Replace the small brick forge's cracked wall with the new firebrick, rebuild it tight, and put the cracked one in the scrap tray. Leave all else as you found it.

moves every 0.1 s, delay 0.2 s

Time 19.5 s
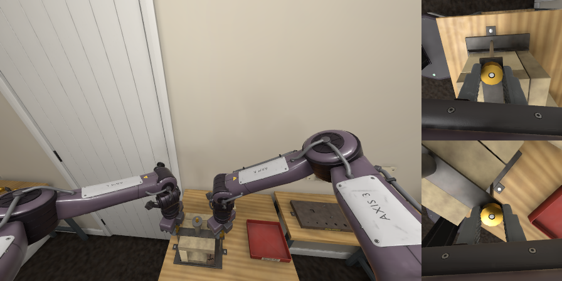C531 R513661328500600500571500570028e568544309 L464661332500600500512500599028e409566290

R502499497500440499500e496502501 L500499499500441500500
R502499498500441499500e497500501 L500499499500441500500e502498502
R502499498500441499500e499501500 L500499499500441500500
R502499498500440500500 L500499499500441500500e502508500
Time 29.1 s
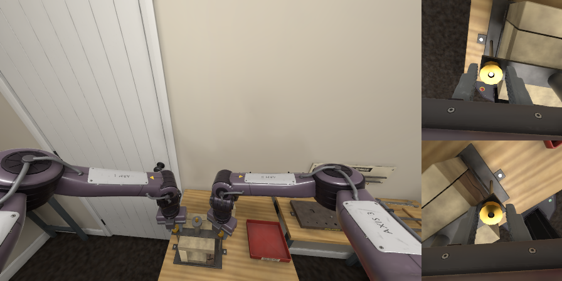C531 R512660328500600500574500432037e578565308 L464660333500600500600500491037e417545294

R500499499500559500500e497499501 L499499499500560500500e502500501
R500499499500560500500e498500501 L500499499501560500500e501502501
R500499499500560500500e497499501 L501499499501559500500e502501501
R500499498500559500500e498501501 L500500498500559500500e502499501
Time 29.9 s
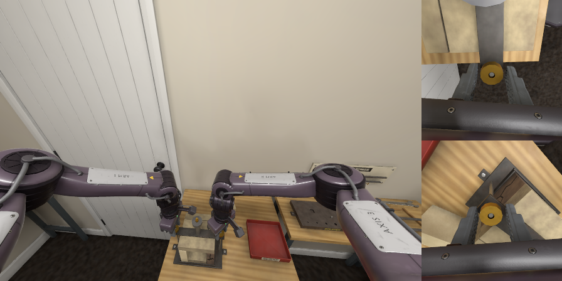C531 R513660328500600500418500443037e578565308 L464660333501600500469501405037e417545294

L501499498500513500500
R500499499500502500500
hold
hold
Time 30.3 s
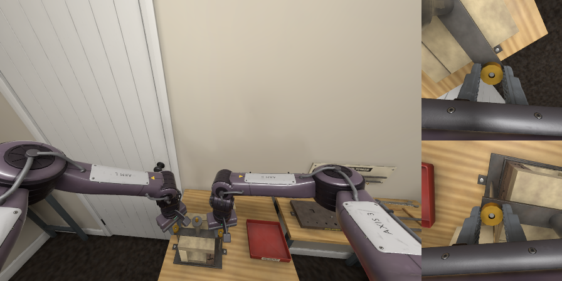C531 R513660328500600500402500482028e578566307 L464660332500600500432500427028e420541294

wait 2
R500499499500475500500 L500499499500475500500
R500499499500450500500 L500499499500450500500
R500499499500441500500e494485503 L500499499500441500500
R500499499500441500500 L500499499500441500500
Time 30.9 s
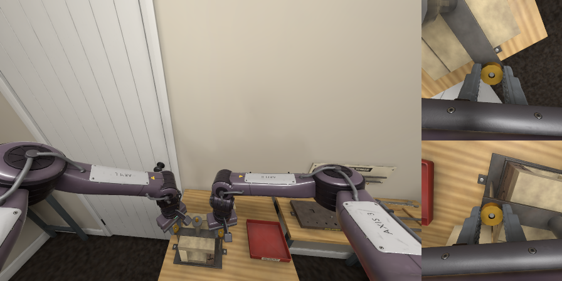C531 R513660328500600500405500468028e578565308 L464660333500600500444500417028e419543294

R500499498500440500500 L500499499500441500500
R500499498500440500500e493486502 L500499499500440500500
R500499498500440500500 L500499499500440500500
R500499498500441500500 L500499499500441500500
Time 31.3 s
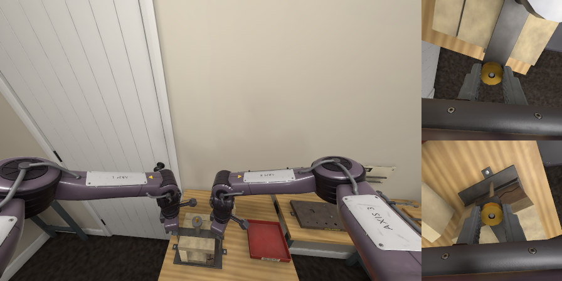C531 R513660328500600500465500406028e577560308 L464660333500600500529500404028e414550293

R500499498500441500500e490484502 L500499499500441500500
R500499498500440500500 L500499499500440500500
R500499498500440500500 L500499499500440500500
R500499497500441500500 L500499499500441500500
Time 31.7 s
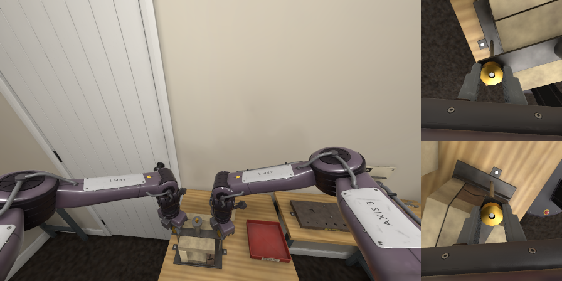C531 R513661328500600500552500415028e574553309 L464661332500600500593500463028e411558292

R500499497500441500500e486485500 L500499499500441500500
R500499497500440500500 L500499499500440500500
R500499497500440500500e492492500 L500499499500440500500e500507500
R501499497500441500500e497500500 L500499499500441500500e502499501
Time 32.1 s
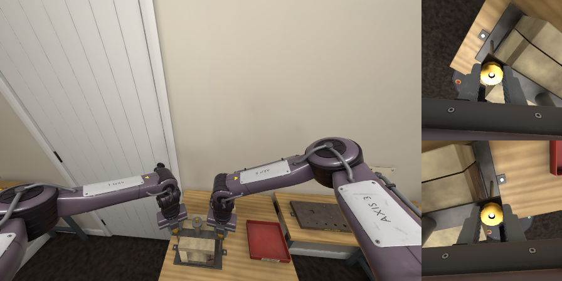C531 R513661328500600500599500487028e570546309 L464661332500600500587500550028e409564290

R501499497500440500500e497501500 L501499499500441500500e503499501
R501499497500440500500e498501501 L501499499500441500500e501500501
R501499497500441500500e500503501 L501499499500440500500e503501502
R501499498500441500500e497500500 L501499499500440500500e503500501
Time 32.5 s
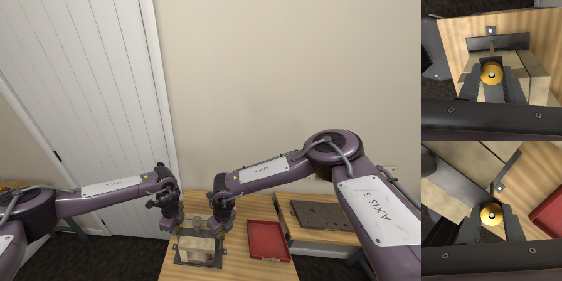C531 R513660328500600500571500570028e568543309 L464660332500600500515500599028e409565290

R501499498500440500500e497500500 L501499499500441500500e503500501
R501499498500440500500e499502501 L500499499500441500500e502500502
R501499498500441500500e497500500 L500499499500440500500e503500501
R501499498500441500500 L500499499500440500500e502501501
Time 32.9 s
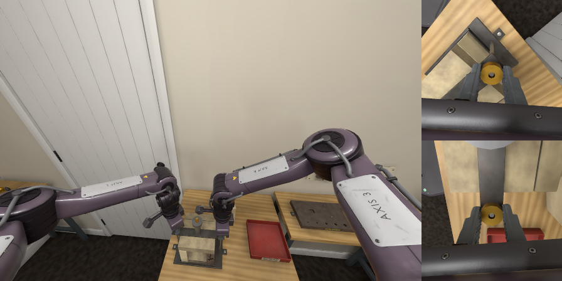C531 R513660328500600500489500599028e567543309 L464660332500600500432500573028e409566290

R501499498500440500500 L500499499500441500500
R501499498500444500510 L500499499500445500510e502508500
R501499498500466500509 L500499499500465500509
R501499499500488500500
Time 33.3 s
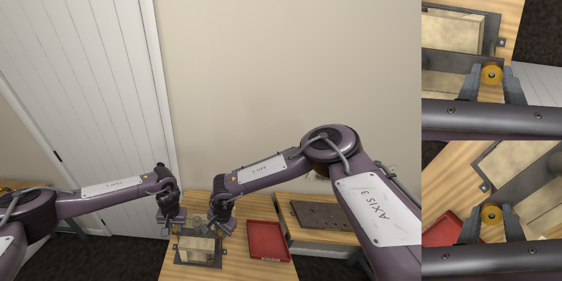C531 R512660328500600500416500554028e564539309 L464660332500600500400500492028e408567290

L500499499500498500500
hold
hold
R500499499500505500500 L501500499500505500500
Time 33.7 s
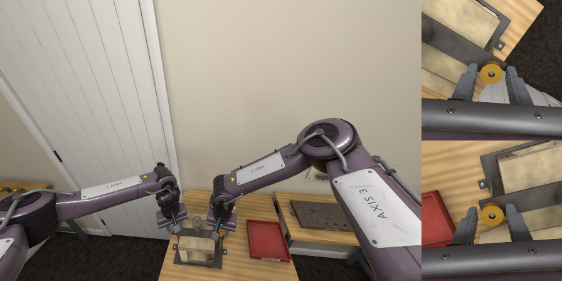C531 R513660328500600500403500525038e562537308 L464660333500600500408500462038e408568290

R500500499500525500500 L501500499500525500500
R500500499500547500500 L501499499500547500500
R501500498500558500500e519526503 L501499499501558500500e504487504
R501499499501560500500 L500499499501560500500
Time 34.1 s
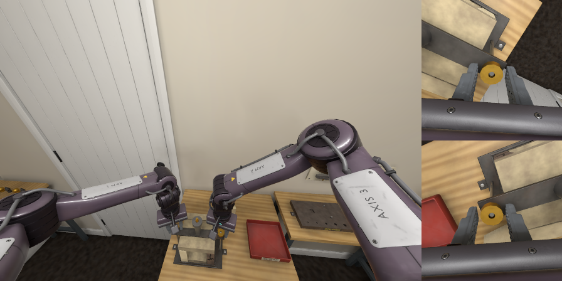C531 R513660328500600500408500540037e564538309 L464660333500600500403500477037e409567290

R502499499501559500500 L500498498500559500500
R500499499500559500500 L501498498500559500500e507487505
R500500499500560500500 L500499499500560500500
R500500499500560500500 L499500499501560501500
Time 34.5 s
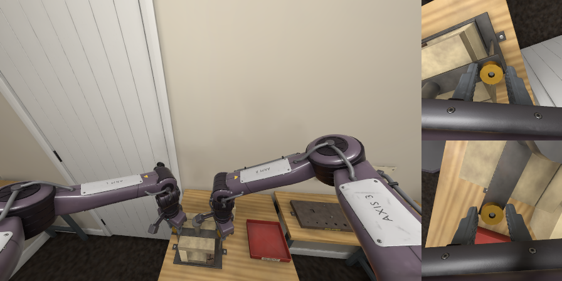C531 R513660328500600500473500596037e571547309 L464660333501600500420500561037e409562291

R501500499500559500500 L500500499501559500500e507485504
R500499498500559500500 L501499499500559500500
R500499498500559500500e504514499 L500498499500559500500
R500499499500559500500e501511500 L500499498500560500500
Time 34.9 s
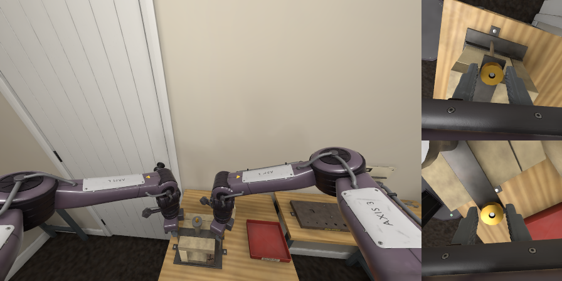C531 R513660328500600500559500581037e575555309 L464660333500600500498500600037e412556292

R500499499500560500500 L500499499501560500500e513483504
R500499498500556500478 L500499499501555500478
R501500499500534500500 L500499499500534500500
R501500499500512500500 L500499498500512500500
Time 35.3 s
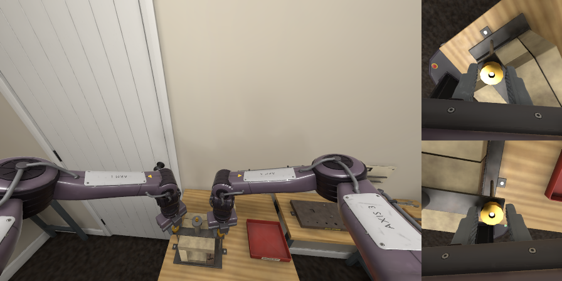C531 R513659328500600500600500504037e577560308 L464659333500600500577500563037e415548293

L500499499
hold
hold
R500499498500495499500 L500500499500496500500
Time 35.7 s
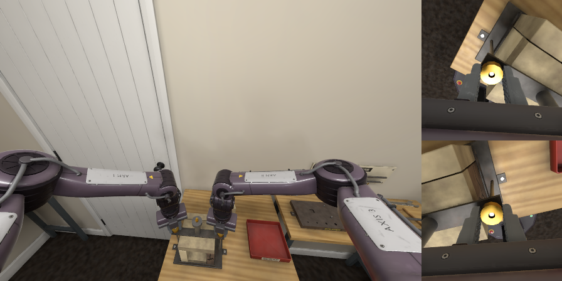C531 R513660328499600500596501473028e578562308 L464660333501600500593499537028e417546294

R500499498500475499500 L500499499500475500500
R500499498500453499500 L500499499500453500500
R500499498500442500500e492485503 L500499499500442500500
R500499498500440500500 L500499499500440500500
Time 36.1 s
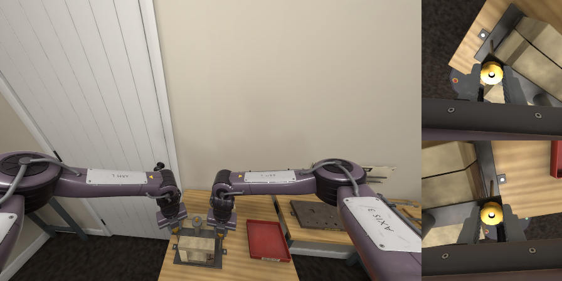C531 R512660328500600500599500489028e577561308 L464660333500600500586500551028e415547294

R500499498500440500500 L500499499500441500500e495515499
R500499498500441500500 L500499499500441500500
R500499498501441500500 L500499499500440500500
R500499498500440500500 L500499499500440500500e499514500
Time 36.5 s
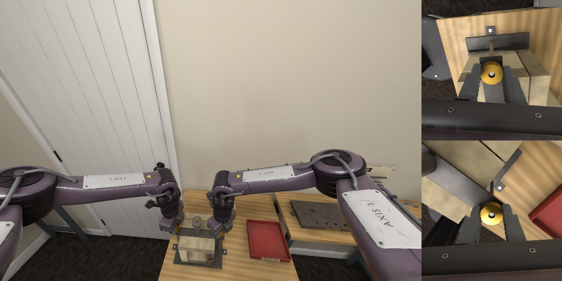C531 R513660328500600500571500570028e575555309 L464660332500600500515500599028e412554292

R500499498500440500500e487483501 L500499499500441500500
R500499498500441500500 L500499499500441500500
R500499498500440500500 L500500499500441500500
R500499498500440500500 L500500499500441500500
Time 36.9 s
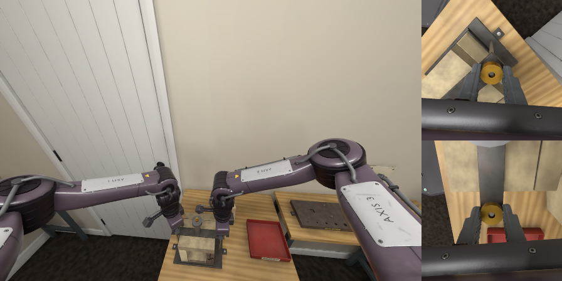C531 R513660328500600500490500599028e571548309 L464659333500600500432500573028e410560291

R500499498500441500500 L500499499500441500500
R500499498500445500500 L500499499501445500500e499510498
R501496498500465500500 L500496499501466500500
R501494498 L500494499500488500500
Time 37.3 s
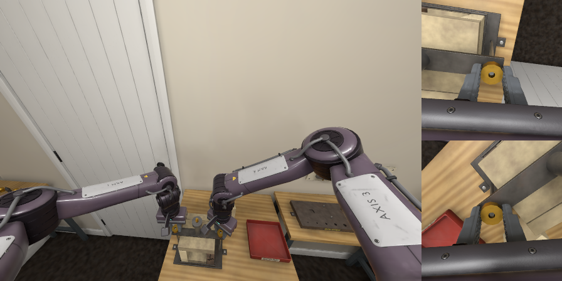C531 R513660328500600500416500554028e566541309 L464660333500600500400500493028e409567290

R500495498 L500495499500498500500
hold
hold
hold
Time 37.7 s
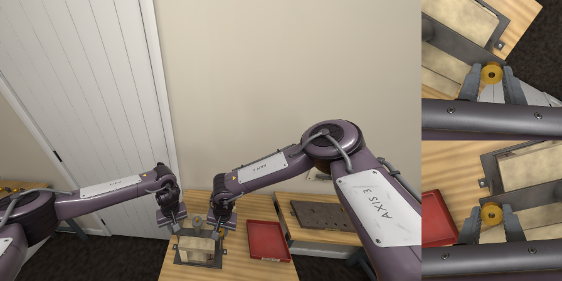C531 R513659328500600500403500525028e564537308 L464658333500600500407500463028e408567290

L500493498
L500488498
L501489499
L502492499e505491504
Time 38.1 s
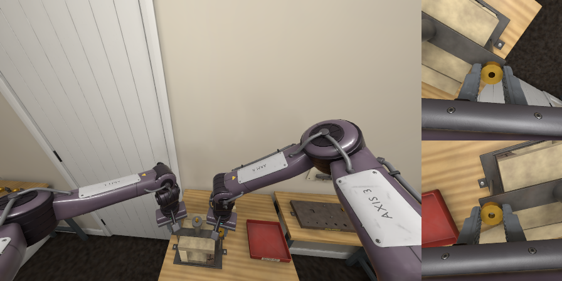C531 R513658328500600500403500526028e564537308 L464657332500600500407500463028e408567289

L509495500500504500500e510488507
L516498503500508500500e517493510
L521501512500512500500e526499513
L522501523500513500500e532500514
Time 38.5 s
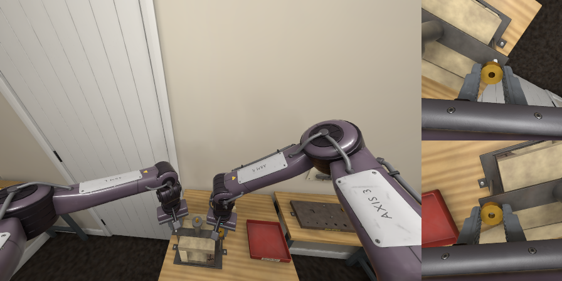C531 R513658328500600500403500526028e564537308 L466654333500600500406500467028e409563291

Re497500500 L516503533500512500500e537500514
L510505537501509500500e538502513
L505510528501505500500e531505508
L502516513501503500500e521509505
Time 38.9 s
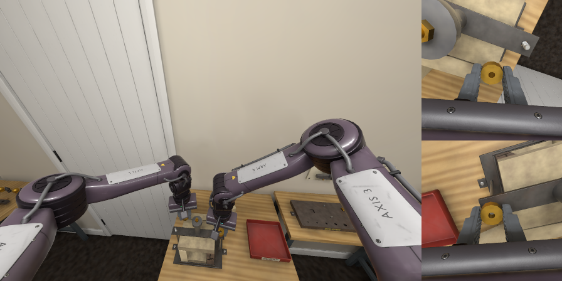C531 R512658328500600500403500526028e564537308 L474655345500600500401500484028e421562296

L500513504
L499508499500500500514
L499504498
hold
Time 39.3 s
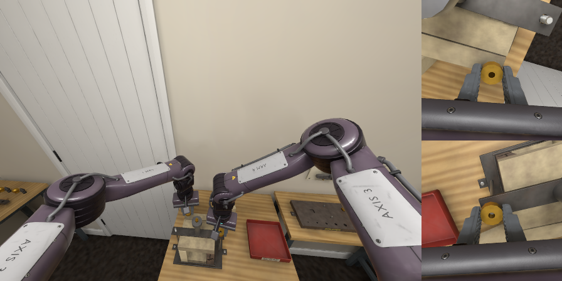C531 R512658328500600500403500526028e564537308 L475661351500600500401500488028e430564298

hold
R500498498 L500497498
R500493498 L500489498
R500489498 L500479498501501499500
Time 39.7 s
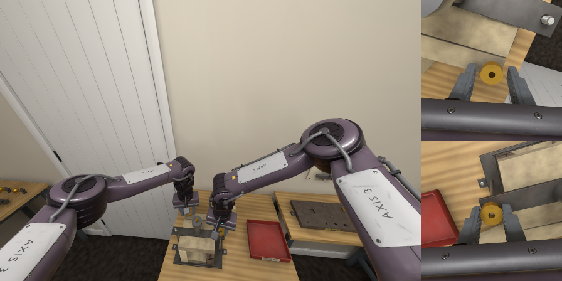C531 R513658328500600500403500526028e564537308 L475662351500600500401500488042e430565298

R501489498 L498476495503509494500
R499491499 L495478492506519488500
R492495502500504500500 L493485489512529482500
R485498507500508500500 L492492486518536478500e433502464
